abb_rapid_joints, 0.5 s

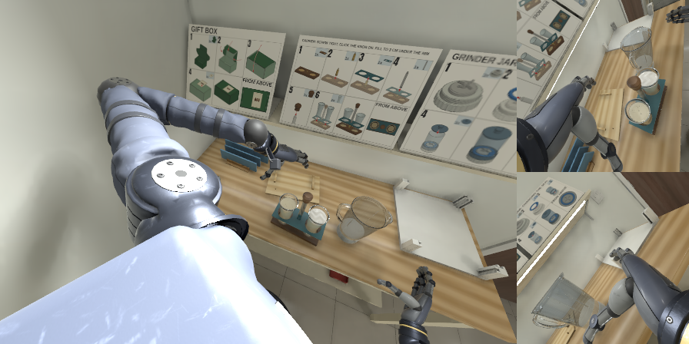R joints 17 32 -58 69 -133 -33 -98, 545 -109 126, 38 92 0, 92 -38 1, 96, tips 15 -36 106, 21 130 107, 4 130 108, -13 131 104, -31 125 84. L joints 64 96 -83 135 55 -43 39, 394 332 299, 0 0 -100, -97 26 0, 96, tips 15 36 106, 21 -130 107, 4 -131 108, -13 -131 105, -31 -124 85. Torso joints 918. Base. Head 55 50. Camera 93 63 775, 37 53 -76, 82 -57 0
T_ROB_R: MoveAbsJ [16.6,31.7,-57.8,69.2,-133.3,-33.4,-98.3], vmax, fine, tool0;
T_ROB_R: g_MoveTo 96.0;
T_ROB_R: Set_thumb [15.1,-36.2,105.7];
T_ROB_R: Set_index [21.1,130.0,106.5];
T_ROB_R: Set_middle [4.2,130.4,108.4];
T_ROB_R: Set_ring [-12.7,130.8,104.5];
T_ROB_R: Set_little [-30.7,124.9,83.5];
T_ROB_L: MoveAbsJ [64.0,95.8,-82.8,135.2,55.4,-43.2,38.6], vmax, fine, tool0;
T_ROB_L: g_MoveTo 96.0;
T_ROB_L: Set_thumb [14.8,36.2,105.8];
T_ROB_L: Set_index [20.7,-130.1,106.9];
T_ROB_L: Set_middle [3.6,-130.8,108.0];
T_ROB_L: Set_ring [-12.5,-130.6,104.5];
T_ROB_L: Set_little [-30.7,-124.1,84.6];
Set_torso [918.1];
Set_base [0.0,0.0,0.0];
Set_head [55.2,49.9];

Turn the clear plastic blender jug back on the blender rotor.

T_ROB_R: MoveAbsJ [16.6,35.1,-58.5,70.3,-133.5,-34.9,-95.7], vmax, fine, tool0;
T_ROB_R: Set_thumb [15.1,-36.1,105.8];
T_ROB_R: Set_index [21.1,130.0,106.6];
T_ROB_R: Set_middle [4.3,130.5,108.3];
T_ROB_R: Set_ring [-12.8,130.7,104.8];
T_ROB_R: Set_little [-30.8,125.4,82.9];
T_ROB_L: MoveAbsJ [70.5,70.5,-82.2,138.3,44.3,-70.0,65.8], vmax, fine, tool0;
T_ROB_L: Set_thumb [15.6,36.1,106.0];
T_ROB_L: Set_middle [3.7,-131.0,108.2];
T_ROB_L: Set_ring [-12.4,-130.9,104.0];
T_ROB_L: Set_little [-31.0,-125.0,83.3];
Set_base [-0.1,0.0,0.0];
Set_head [55.0,49.8];
